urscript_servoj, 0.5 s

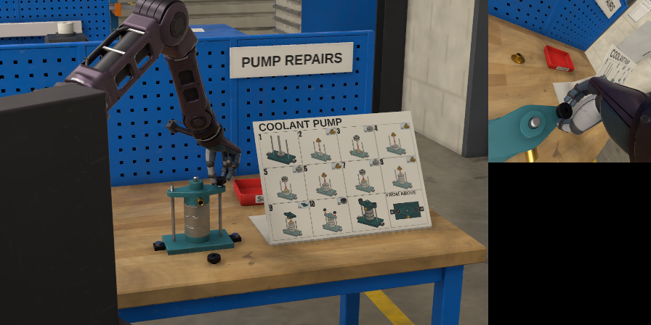R joints -7 128 -71 99 48 -12 131, 187 -660 162, 0 0 -100, 14 -99 0, 32, tips 13 17 104, 20 61 105, 5 61 105, -8 33 51, -18 33 46. Torso joints 675. Base. Camera -1010 488 712, 67 -68 -30, -72 -70 0
servoj([-0.1154, 2.2368, -1.2359, 1.7302, 0.8357, -0.2112, 2.2825])
rq_move(155)
set_thumb([0.013, 0.017, 0.104])
set_index([0.020, 0.061, 0.105])
set_middle([0.005, 0.061, 0.105])
set_ring([-0.008, 0.033, 0.051])
set_little([-0.018, 0.033, 0.046])
set_torso([0.675])
set_base([0.000, 0.000, 0.0000])

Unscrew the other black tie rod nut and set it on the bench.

servoj([-0.4672, 2.2866, -1.0011, 1.6234, 1.7863, -0.4673, 2.0691])
rq_move(169)
set_thumb([0.012, 0.021, 0.104])
set_index([0.020, 0.058, 0.105])
set_middle([0.005, 0.057, 0.105])
set_ring([-0.008, 0.034, 0.055])
set_little([-0.018, 0.033, 0.050])
set_base([0.000, 0.000, 0.0004])
